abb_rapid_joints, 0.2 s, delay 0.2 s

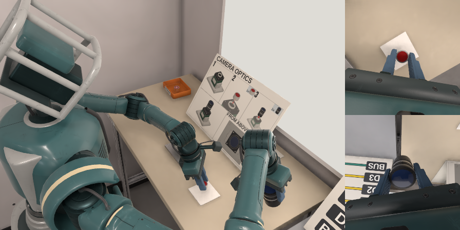R joints 96 64 -84 107 -100 88 -154, 499 -324 179, 33 -6 -94, -26 95 -15, 49. L joints 66 1 -75 94 -128 90 43, 420 -124 55, 25 -23 -94, -68 -74 0, 27. Torso joints 382. Base. Camera 17 -680 854, 37 70 -60, 88 -48 -2
T_ROB_R: MoveAbsJ [95.6,64.2,-84.3,106.9,-100.3,87.8,-154.1], vmax, fine, tool0;
T_ROB_R: g_MoveTo 48.8;
T_ROB_L: MoveAbsJ [65.7,0.9,-75.4,94.2,-127.8,90.3,42.7], vmax, fine, tool0;
T_ROB_L: g_MoveTo 26.8;
Set_torso [381.9];
Set_base [0.0,0.0,0.0];

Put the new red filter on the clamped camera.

T_ROB_R: MoveAbsJ [95.6,64.2,-84.3,107.0,-100.3,87.8,-154.0], vmax, fine, tool0;
T_ROB_R: g_MoveTo 38.2;
T_ROB_L: MoveAbsJ [71.3,6.0,-67.5,101.1,-121.1,99.6,46.4], vmax, fine, tool0;
T_ROB_L: g_MoveTo 20.9;
Set_base [-0.1,0.0,0.0];
